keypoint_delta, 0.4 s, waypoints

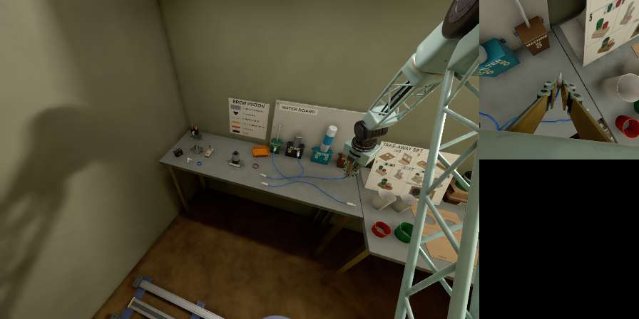R 604 725 651, 23 96 15, 55 0 -84, 13. Base. Camera 1588, 0 69 72, 100 0 0

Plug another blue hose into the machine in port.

R543519546476499506475500541 B500500500
